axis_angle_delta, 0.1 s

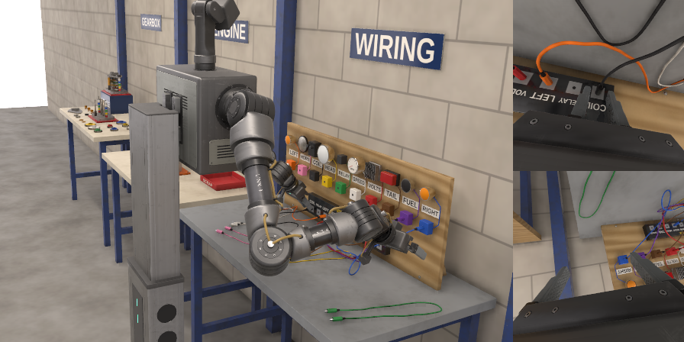R 448 -475 232, 80 22 -57, -27 96 0, 110. L 646 313 78, 65 0 -76, 0 100 0, 30. Base. Camera -626 -1584 865, 46 85 -27, 88 -47 3

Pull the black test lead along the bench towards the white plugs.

right position: 0.0 0.0 0.0
left position: -2.8 -0.2 1.9; rotation: 0.00 0.00 -1.00 1.5
base: 0.0 0.0 0.0
